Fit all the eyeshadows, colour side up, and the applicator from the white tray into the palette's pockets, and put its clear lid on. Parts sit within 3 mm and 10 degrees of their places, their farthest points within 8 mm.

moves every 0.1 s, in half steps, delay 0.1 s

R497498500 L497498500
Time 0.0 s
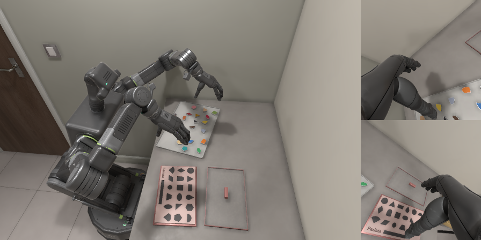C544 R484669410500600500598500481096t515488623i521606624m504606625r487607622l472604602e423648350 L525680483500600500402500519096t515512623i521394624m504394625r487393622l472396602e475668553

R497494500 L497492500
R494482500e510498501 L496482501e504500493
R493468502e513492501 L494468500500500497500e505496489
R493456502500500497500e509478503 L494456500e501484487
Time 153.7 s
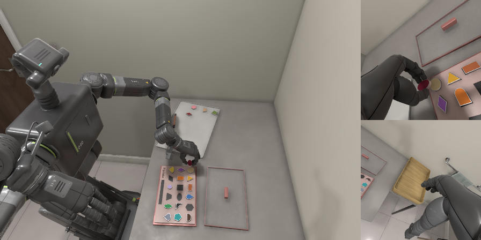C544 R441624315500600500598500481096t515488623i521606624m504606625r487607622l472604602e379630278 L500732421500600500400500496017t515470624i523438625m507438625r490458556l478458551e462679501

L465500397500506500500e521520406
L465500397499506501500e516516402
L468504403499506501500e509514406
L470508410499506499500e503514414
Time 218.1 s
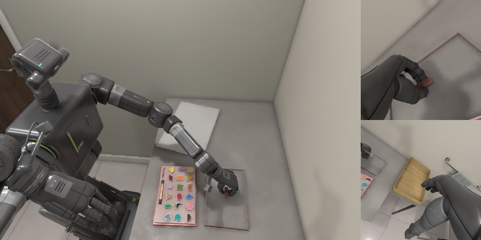C544 R441624315500600500598500481096t515488623i521606624m504606625r487607622l472604602e379630278 L541740388500600500401500512013t515467625i524439626m507439626r490460566l479461560e468680454

Lt501487496i499505498m499507497r500500497l501500497
Lt502482494i498508497m499509496
Lr500500497
Lt502483494i499509497m500510496r500500497l501500497
hold
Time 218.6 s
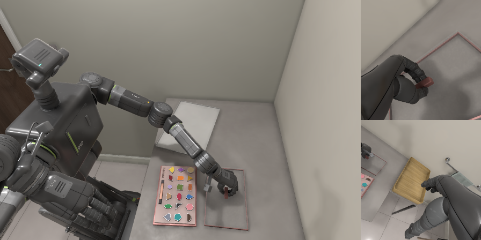C544 R441624315500600500598500481096t515488623i521606624m504606625r487607622l472604602e379630278 L541740388500600500401500512011t515466624i523440625m506440625r490460563l479461557e468680453

Lr500500497
Lr500499497l500500498
L499496501
L499488501
L500478503r500499498l500499498e507486507
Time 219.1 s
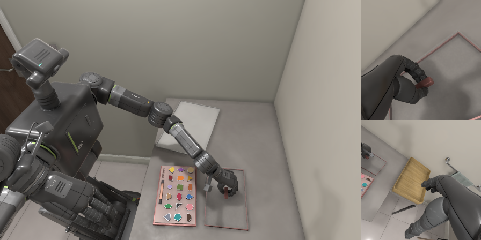C544 R441624315500600500598500481096t515488623i521606624m504606625r487607622l472604602e379630278 L541740388500600500401500512011t515466624i524440625m507440625r490460559l479461553e468680453

L500468503
L494462503
L486454503i498508498r500499499l500499499
L470456505500498500500
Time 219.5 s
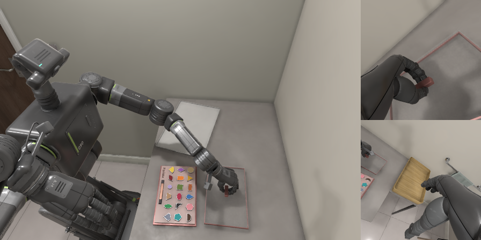C544 R442624315500600500598500481096t515488623i521606624m504606625r487607622l472604602e379630278 L541735388500600500401500512011t515466624i524440625m507440625r490459557l479460552e470677455

L452466504
L436476506500498500500r499499499l500499500
L429484507500498500500
L427488507500498500500e498508534
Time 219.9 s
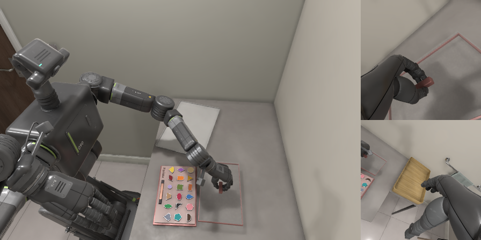C544 R441624315500600500598500481096t515488623i521606624m504606625r487607622l472604602e379630278 L534729388500600500401500511011t515466624i524440626m507440625r490458556l478459551e471677462

L425494506500498500500e498508528
L425496506e495512523
L424498507500498503500e493516519
L425496509499496501500e493514516
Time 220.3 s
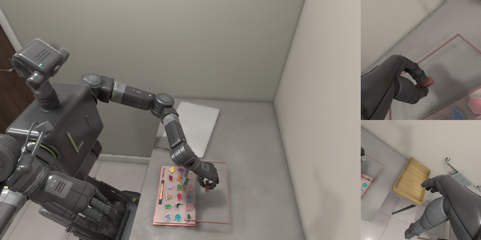C544 R441624315500600500598500481096t515488623i521606624m504606625r487607622l472604602e379630278 L517727389501600500400501510011t515466624i524440626m507440625r490457556l478458551e470680469

L425498506e492514511
L425500506500498500500e493514507
L427500507
L429504507501498501500
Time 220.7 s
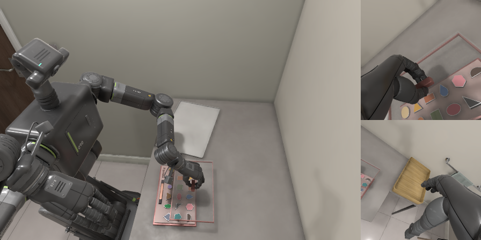C544 R441624315500600500598500481096t515488623i521606624m504606625r487607622l472604602e379630278 L504727390500600499400501508011t515466624i524440626m507440625r490457556l478458551e468683472

L436504506
L446508504501498501500
L455512504
L469516503500498500500
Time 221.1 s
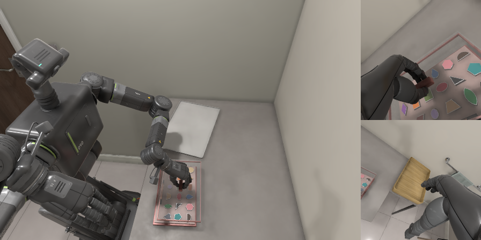C544 R441624315500600500598500481096t515488623i521606624m504606625r487607622l472604602e379630278 L489729391500600500400500506011t515466624i524440626m507440625r490457556l478458551e466687472

L483520503
L494518503
L500510503
L501504501
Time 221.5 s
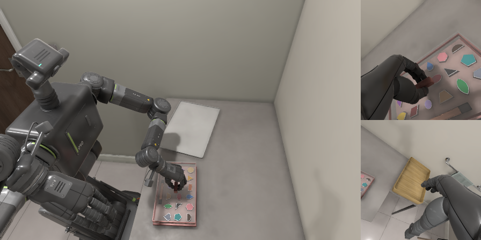C544 R441624315500600500598500481096t515488623i521606624m504606625r487607622l472604602e379630278 L485732391500600500400500505011t515466624i524440626m507440625r490457556l478458551e465689472

hold
hold
hold
L499504501e501496499
L497510500500498500500
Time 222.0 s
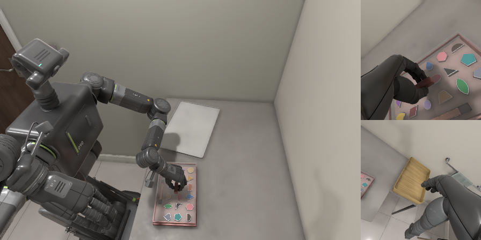C544 R441624315500600500598500481096t515488623i521606624m504606625r487607622l472604602e379630278 L485733391500600500400500505011t515466624i524440626m507440625r490457556l478458551e464690472

L499510501
L499510501
L500508503
L500506503
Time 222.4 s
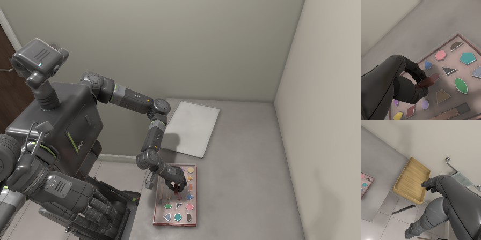C544 R441624315500600500598500481096t515488623i521606624m504606625r487607622l472604602e379630278 L485736391500600500400500505011t515466624i524440626m507440625r490457556l478458551e464690472

L500504503
L499504501
L499506501
L500504500
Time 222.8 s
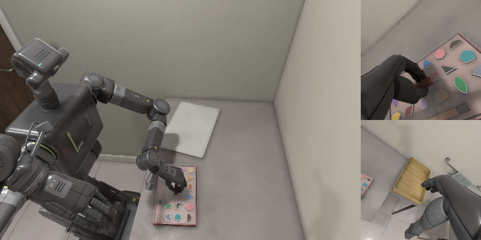C544 R441624315500600500598500481096t515488623i521606624m504606625r487607622l472604602e379630278 L485737391500600500400500504011t515466624i524440626m507440625r490457556l478458551e464691472

L500502503
L500504503
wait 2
L500502503
L500500503t501487496i499506498m499507498
Lt500496499i500502499m500502499
Lt500501500i500499500m500499500
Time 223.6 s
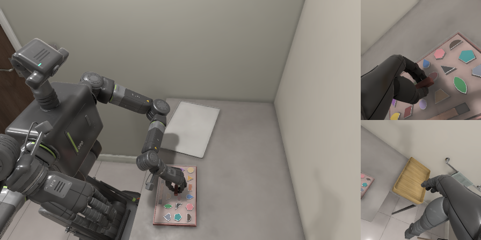C544 R441624315500600500598500481096t515488623i521606624m504606625r487607622l472604602e379630278 L485738391500600500400500505011t515466624i524440626m507440626r490457556l478458551e463691472

Lt500501500
Lt500502500i500498500m500498500
Lt500502500i500497500m500497500
Lt500505500i500495500m500494500r500501501l500501501
Lt500506500r501503503
Lt500506500m499496500r500502506l501502505
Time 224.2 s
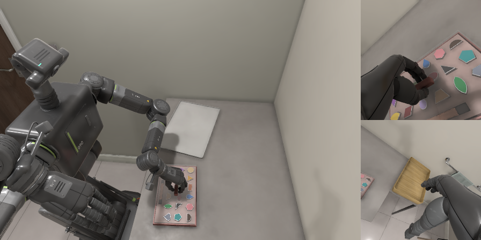C544 R441624315500600500598500481096t515488623i521606624m504606625r487607622l472604602e379630278 L485738391500600500400500504018t515469624i524436626m507436625r490458556l478458551e463691472

Lt500505500l501501503
L499498501t500505500i500497500m499497500r500500503l501501503
L499488501t500511500i500490500m500493500r500500502l501501504
L500474503t500514500i500484500m500488500r500500502
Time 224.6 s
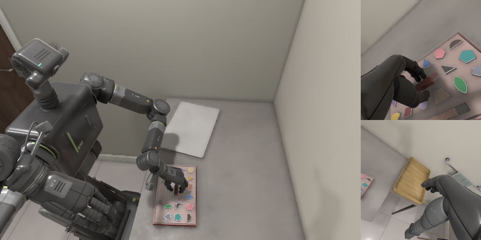C544 R441624315500600500598500481096t515488623i521606624m504606625r487607622l472604602e379630278 L485738391500600500400500504026t515474624i524434625m506433625r490460561l478460555e463691472

L503452506t500515500i500483500m500485500r500500502l500500504
L506438511t500513500i500485500m500484500r500500502l500500502e517472505
L512432525r500500502e519464521
L518430542r500500502
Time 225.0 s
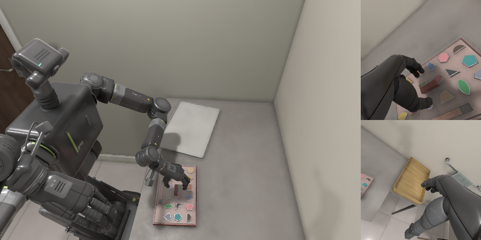C544 R441624315500600500598500481096t515488623i521606624m504606625r487607622l472604602e379630278 L485730392500600500400500504060t515491624i524415626m506416626r490460564l479461559e465688472

L524434556
L527444562
L528452563
L525460557
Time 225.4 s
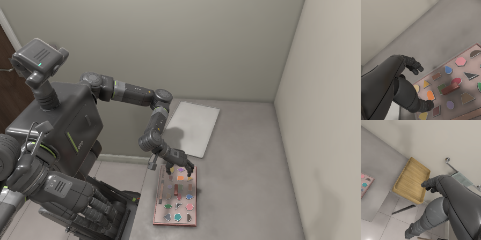C544 R441624315500600500598500481096t515488623i521606624m504606625r487607622l472604602e379630278 L490717402500600500400500504070t515496624i524411626m506411625r490460566l479461560e468681482

L518472545
L512480531
L506490517
hold
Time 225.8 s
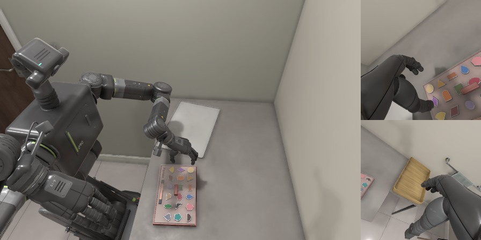C544 R441624315500600500598500481096t515488623i521606624m504606625r487607622l472604602e379630278 L494711411500600500400500504070t515496624i524411626m506411625r490460566l479461560e467678490

hold
hold
hold
L500500503
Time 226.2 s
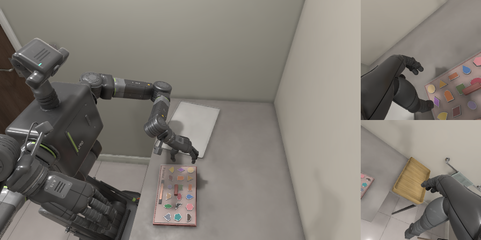C544 R441624315500600500598500481096t515488623i521606624m504606625r487607622l472604602e379630278 L494710412500600500400500505070t515496624i524411626m506411625r490460566l479461560e467677491

hold
hold
L500500503
hold
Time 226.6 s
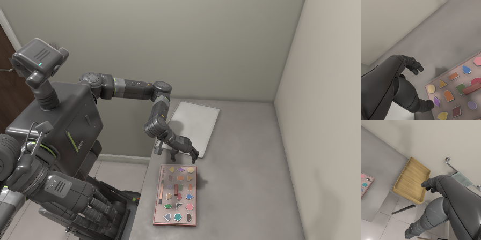C544 R441624315500600500598500481096t515488623i521606624m504606625r487607622l472604602e379630278 L494710412500600500400500504070t515496624i524411626m506411625r490460566l479461560e467677491

hold
hold
hold
hold
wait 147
done
